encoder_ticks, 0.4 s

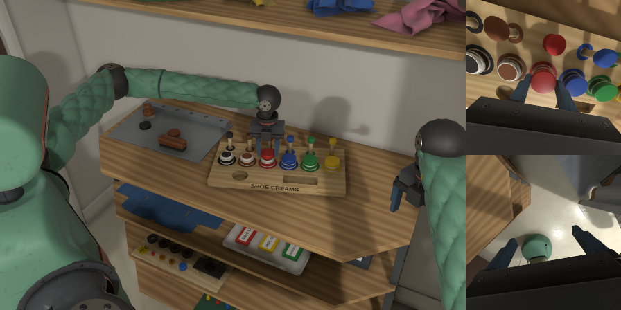R joints 70 48 -52 107 -97 115 -127, 752 -289 1080, 0 0 -100, 0 -100 0, 110. L joints 80 53 -88 99 83 -85 93, 807 317 874, 1 0 -100, 73 -68 1, 48. Torso joints 640. Camera 101 -636 1773, 41 68 -61, 84 -54 -5
2850,2598,1456,3265,946,3360,599,110,2963,2646,1051,3169,2989,1080,3110,48,640

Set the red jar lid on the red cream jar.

2850,2598,1456,3265,946,3360,599,110,2954,2645,1050,3170,2982,1088,3112,42,640
